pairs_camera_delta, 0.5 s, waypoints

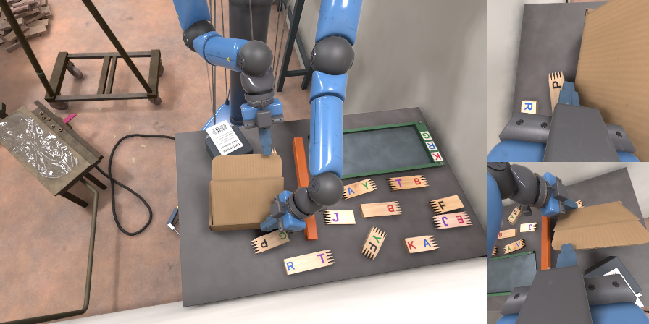R 60 -33 677, 15 87 47, -99 17 1, 0. L 65 179 721, -52 54 67, -7 -80 59, 0. Base. Camera 1662, 3 -43 -90

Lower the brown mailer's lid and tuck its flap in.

R: position x=-3 y=+13 z=+57 rotation rx=-15.9 ry=+0.5 rz=-0.8 grip=+1 | L: position x=+0 y=+1 z=+0 | base forward=+0 left=+0 turn_left=+0.0
